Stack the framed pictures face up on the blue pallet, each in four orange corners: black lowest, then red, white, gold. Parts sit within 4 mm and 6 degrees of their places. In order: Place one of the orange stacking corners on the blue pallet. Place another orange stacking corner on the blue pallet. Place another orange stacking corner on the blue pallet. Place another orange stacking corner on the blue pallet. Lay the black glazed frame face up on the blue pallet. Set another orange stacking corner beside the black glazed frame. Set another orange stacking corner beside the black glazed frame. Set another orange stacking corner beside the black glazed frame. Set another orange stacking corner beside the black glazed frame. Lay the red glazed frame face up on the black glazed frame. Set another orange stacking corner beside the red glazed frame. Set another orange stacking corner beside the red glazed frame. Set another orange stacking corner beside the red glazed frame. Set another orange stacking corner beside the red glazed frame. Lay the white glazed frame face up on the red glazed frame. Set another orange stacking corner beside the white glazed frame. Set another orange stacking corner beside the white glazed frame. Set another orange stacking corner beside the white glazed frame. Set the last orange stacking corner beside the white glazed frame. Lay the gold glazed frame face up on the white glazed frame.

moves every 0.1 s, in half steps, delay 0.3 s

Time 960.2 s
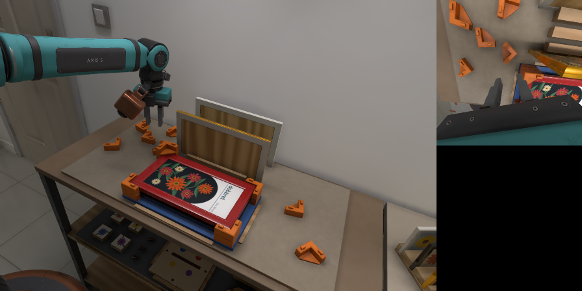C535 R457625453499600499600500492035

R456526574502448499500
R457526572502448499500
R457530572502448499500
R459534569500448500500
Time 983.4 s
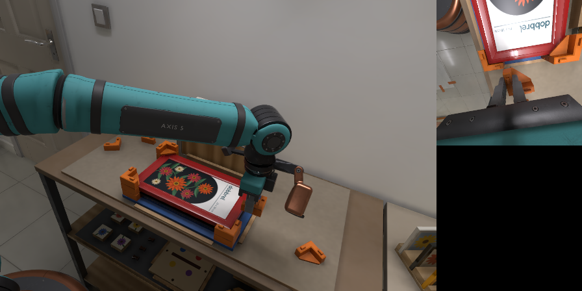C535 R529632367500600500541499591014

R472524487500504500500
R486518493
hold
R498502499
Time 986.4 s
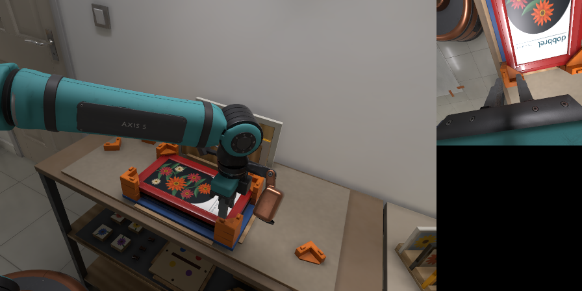C535 R518629366500600500545500589029

R510440636502500499500
R511446640
R512454642504500499500
R512458642
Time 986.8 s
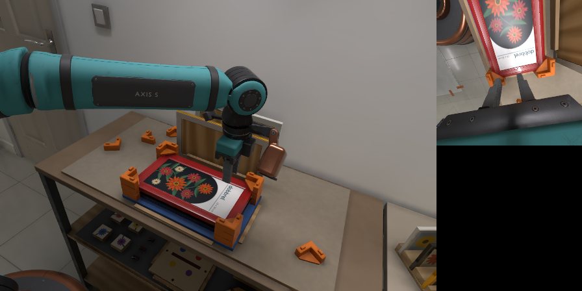C535 R520616385500600499545501589033

R512462644504500499500
R511466646504500499500
R513470648
R511472646504500499500
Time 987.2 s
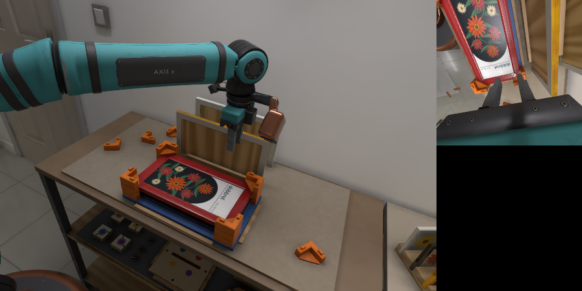C535 R523608411500600501545499589033

R513476646
R513480646503500497500
R512488644
R512500636
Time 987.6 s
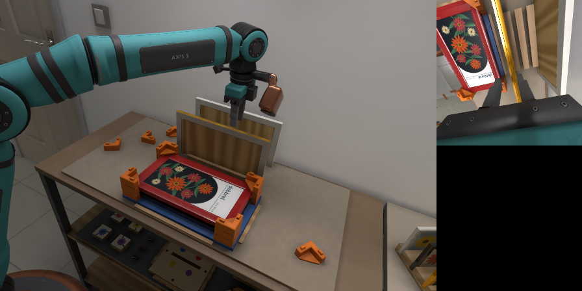C535 R525604435501600502545498589033

R509510616
R508520589
R504520559
R500518531
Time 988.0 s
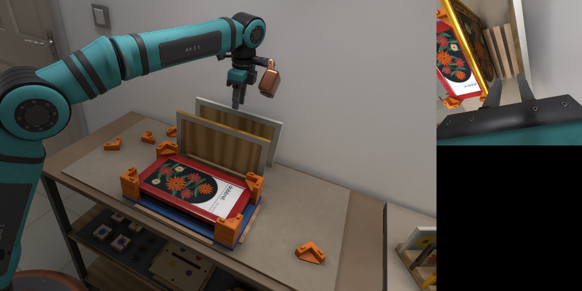C535 R527603455502600502545497589033

R499512513
R499504502502500499500
R498500499
hold
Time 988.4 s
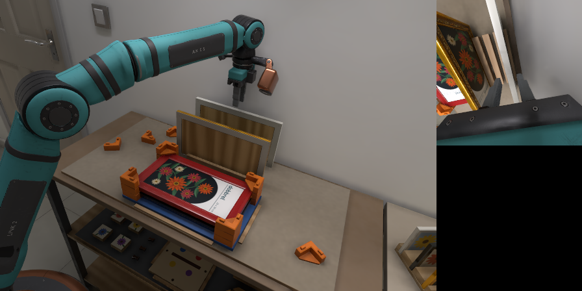C535 R528607465502600503545497589033

hold
hold
R498508499
R497520497
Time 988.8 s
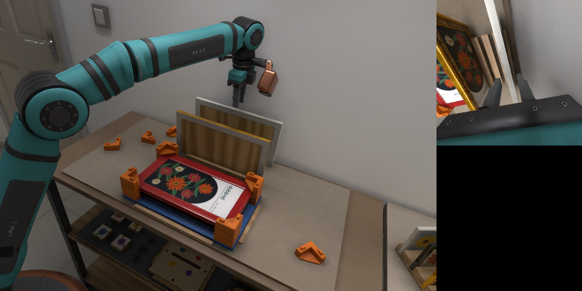C535 R528607465502600503545496589033

R497538497
R497548497
R498546499
R498534499
hold
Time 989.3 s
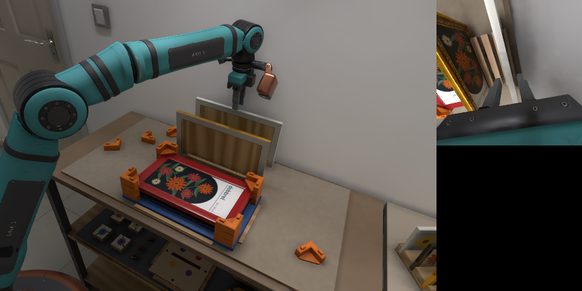C535 R528611465502600503545496589033

hold
hold
R496498499500500500467
hold
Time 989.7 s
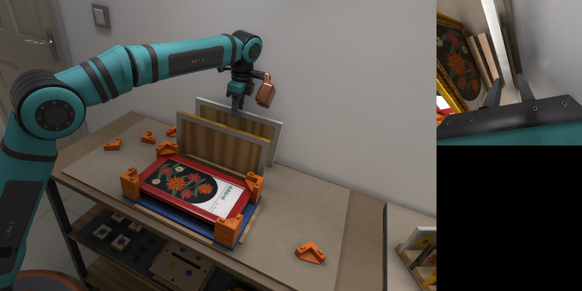C535 R528617465502600503545496589033

hold
hold
R498496501
hold
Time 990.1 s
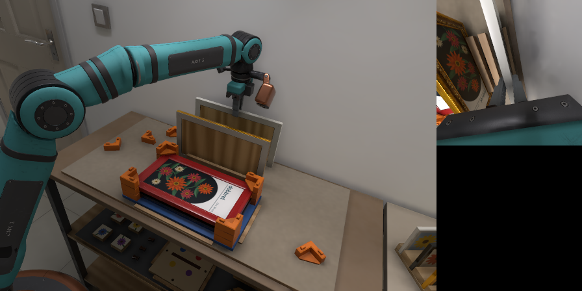C535 R528617465502600503545497589014

hold
R498486501
R498472499504500499500
R495446495505500496500
R492422486511500495500
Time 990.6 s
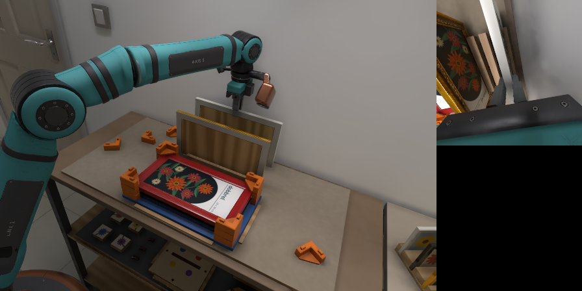C535 R528617465501600502545497589014

R480402466518500489500
R471396446527500486500
R459396424536500480500
R451402410542500478500
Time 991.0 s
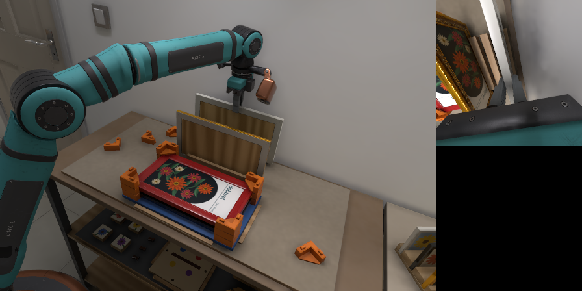C535 R528611464502600504545496589014

R448412400543500476500
R443418395546500477500
R442426392546500477500
R440432388546502477500
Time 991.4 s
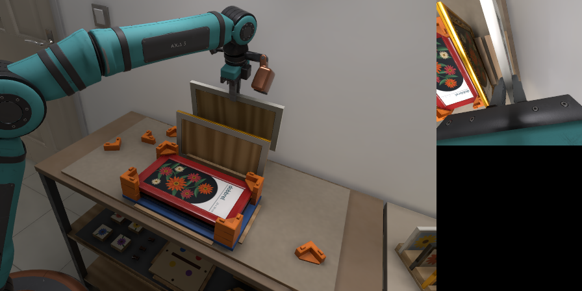C535 R522594452512596525543472586014

R439442384545502475500
R437452382543502476500
R436464380543500476500
R436478379543500476500
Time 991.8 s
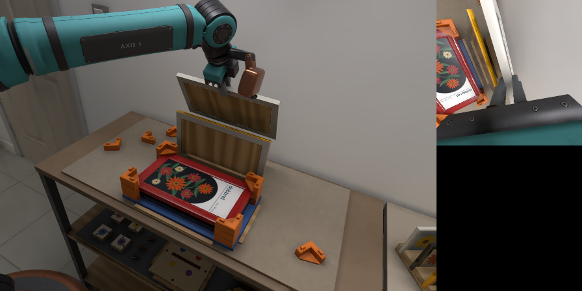C535 R513583435524584549538446575014

R436498379544500478500
R436520380542502478500
R441546390538502479500
R446568401536502480500
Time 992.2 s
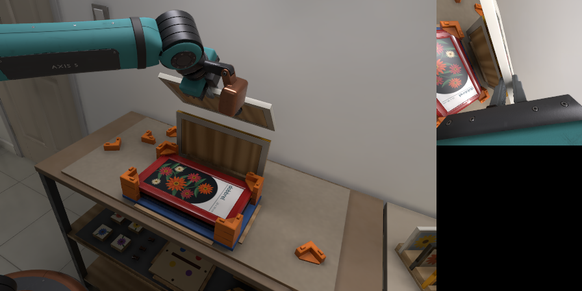C535 R503577416534565568529424558014

R454590415535502482500
R461606426535502482500
R469618440535502482500
R476624449533500483500
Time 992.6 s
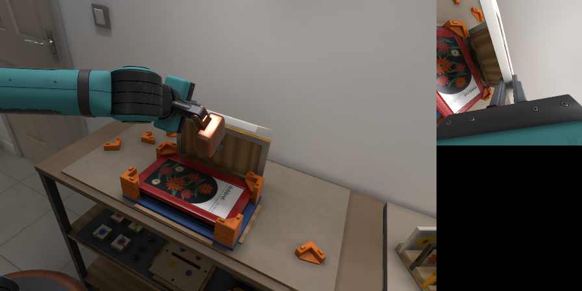C535 R495583400540547579521412542014

R481626460527500486500
R485624469522500490500
R490608478516500491500
R492588486
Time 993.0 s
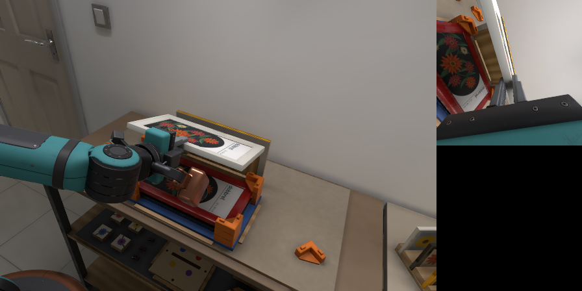C535 R489605388544524587511403522014

R494558491505500496500
R495534495
R498514499
hold
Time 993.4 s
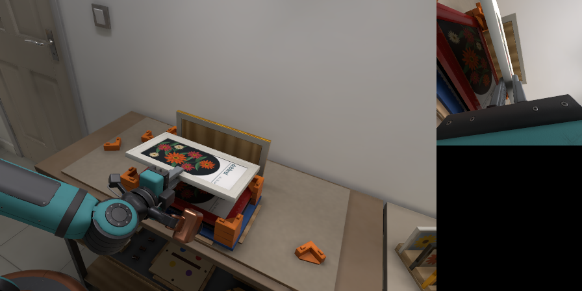C535 R487623385545515588507401513014

hold
hold
R498500499504500499500
R498506499
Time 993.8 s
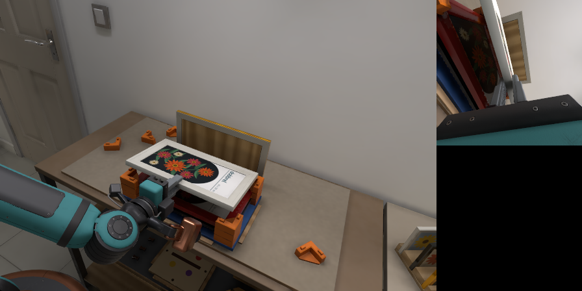C535 R487626385545515588507401513014

R498516499506500498500
R498522499
R498526501
R500528500506500498500
R501528502505500496500
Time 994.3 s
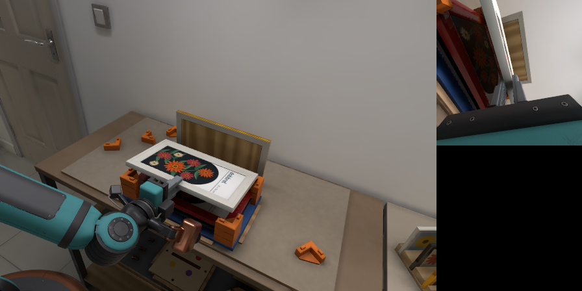C535 R487628385545514588506401512014

R501526502507500496500
R499520502
R498512501
R498506501504500499500
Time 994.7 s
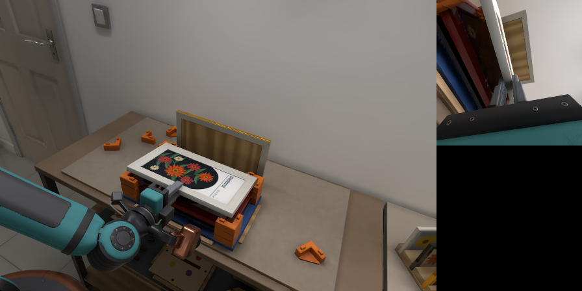C535 R487633385545512588506401510014

hold
hold
hold
hold
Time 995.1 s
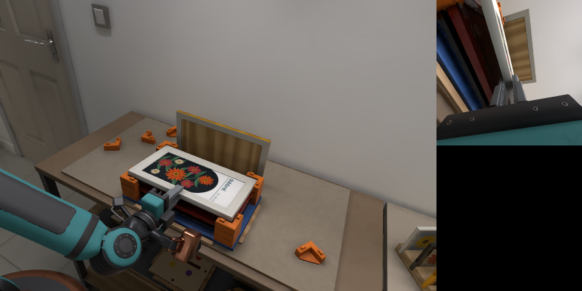C535 R487636385545510589505401509014

R498498499500500500513
hold
hold
hold
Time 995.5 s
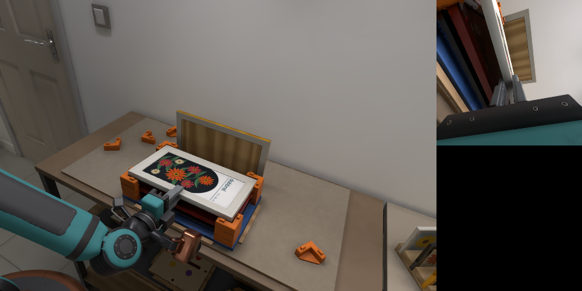C535 R488636385545510589505400508026

R498496499498500501500
R498496501496500501500
R498498501489500505500
R501500502480498510500
R501500502471498516504
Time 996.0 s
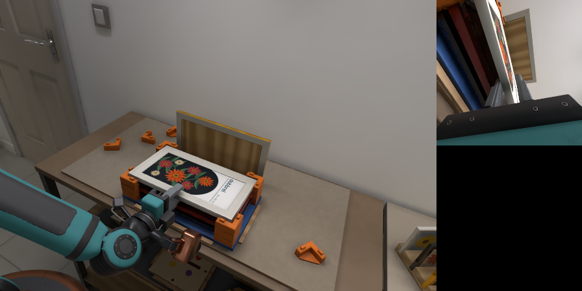C535 R488636385545510589505401509027

R501500504463500518500
R501500504458500522505
R501502502454500523500
R501504502454500523504
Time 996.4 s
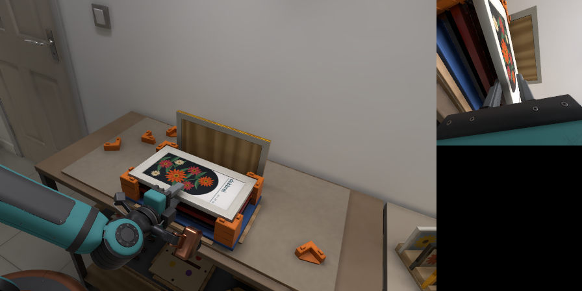C535 R488636386543523587511403520032

R500504500454500523500
R496502495458502520500
R495502489462500519500
R491498482467500515500
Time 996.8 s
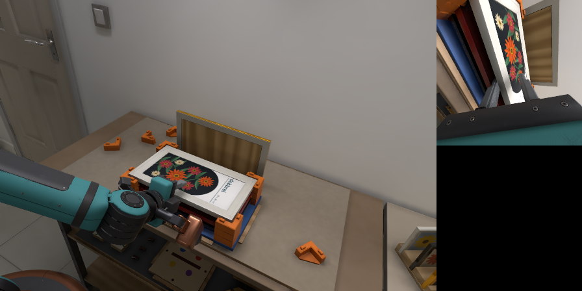C535 R488638387538552577524415546041

R489490476469500515500
R485476481473500514500
R481462497473500514500
R475452523476500513500
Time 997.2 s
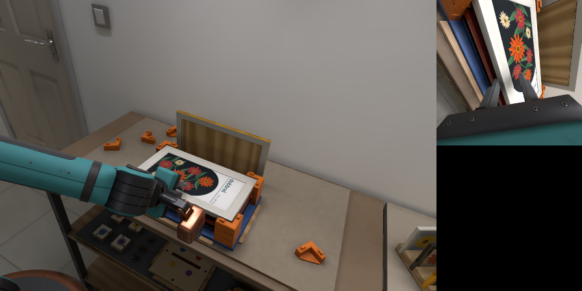C535 R487638384532570564532428562041

R470448556480502512500
R463450587484502511533
R456456612486502510500
R451462625484502511500
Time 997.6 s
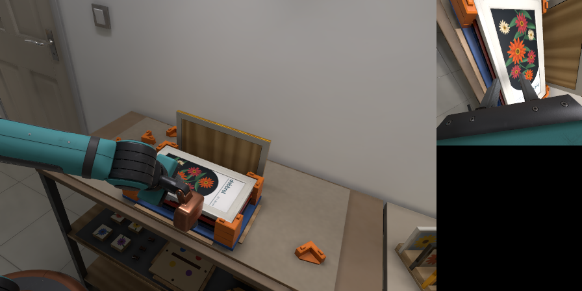C535 R484631387527580553537440571041

R449468632484502511500
R447472633482502511500
R446476635482504511500
R446478635482504511500
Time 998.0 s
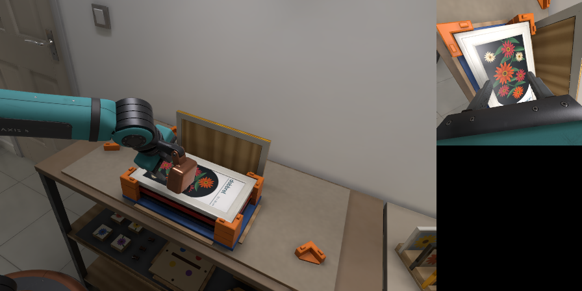C535 R477625406523586545541450576074

R446482635483504513500
R446484635483502513500
R446486637483502513500
R448488636483504513500
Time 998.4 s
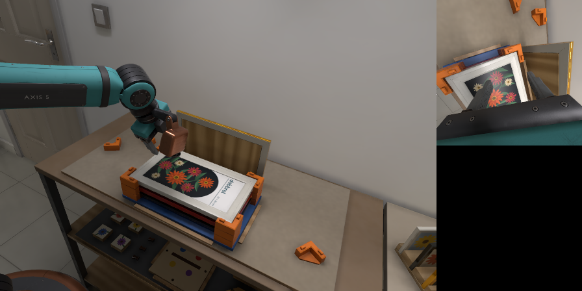C535 R468622428519592535546461580074

R448492638481504513500
R450496638481504513500
R453500639480502512500
R459506638480502512500
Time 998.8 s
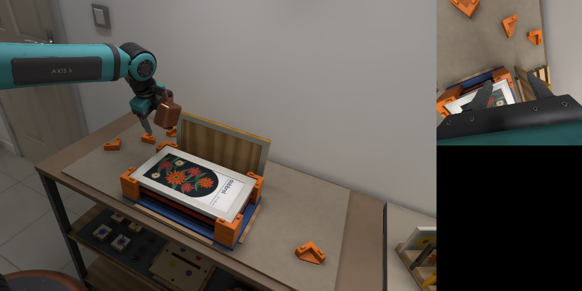C535 R460620450513596524550472582074

R463514639482502511500
R474526633482500511500
R488540625482500511500
R510556607484500511500
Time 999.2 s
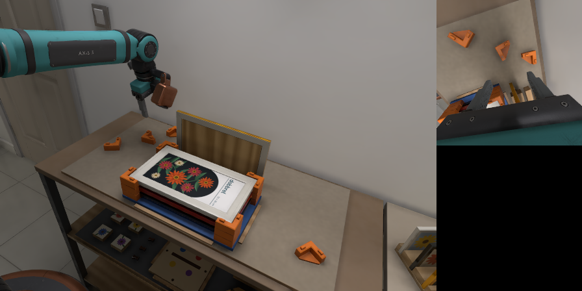C535 R453620473507599513553485584074

R532572580486500508500
R552584546491500506500
R564590514495500504500
R564584491
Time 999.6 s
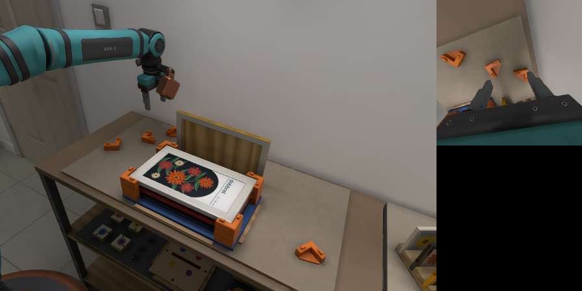C535 R454629492502600503553497584074

R553572481
R537554482500500500500
R520536488
R507520494
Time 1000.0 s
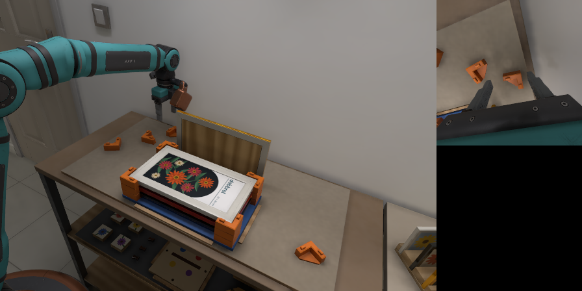C535 R464643493500600500553500585074

hold
hold
hold
R499506498
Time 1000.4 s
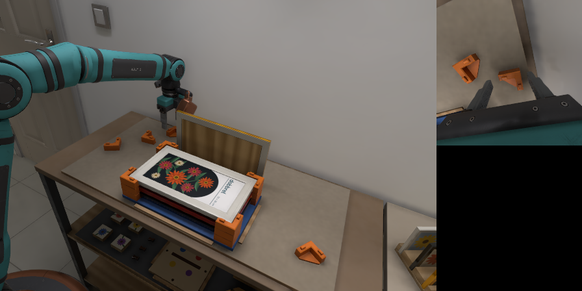C535 R466648491500600500553500585074

R499518498
R501534498500502500500
R501546498
R499542498
R499530498
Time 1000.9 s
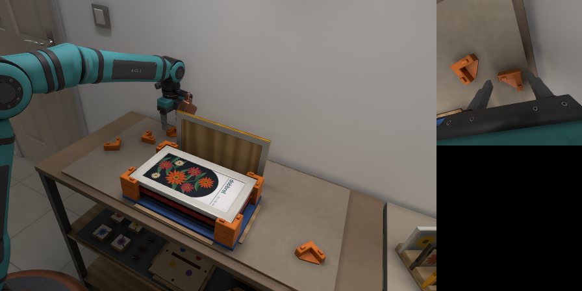C535 R466651491500600500553500585074

R498514499
hold
hold
R500498500500500500460
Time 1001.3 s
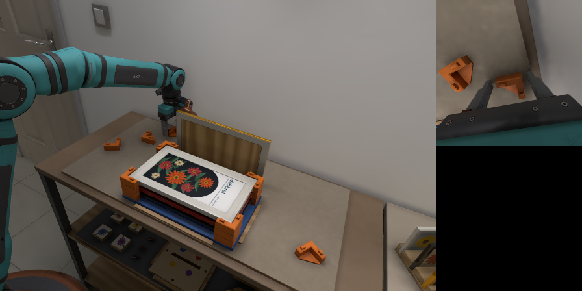C535 R467657491500600500554500584074

R500498500500500500460
R500498500500500500460
R498498499500500500490
R498498499500500500490
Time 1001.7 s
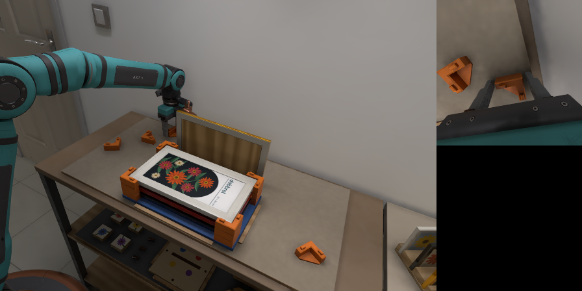C535 R467657491500600500554500584057

R498498499500500500490
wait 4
R499488498
R501476498
R511450493500498500500
R522426488
R538400479500496500500
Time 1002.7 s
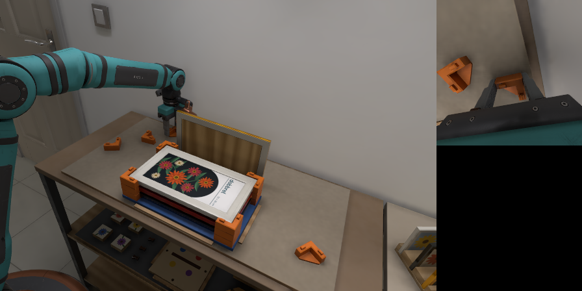C535 R467657491500600500554500584053

R548382472500494500500
R553370465500492500500
R551366457499492498500
R542364449499492498500
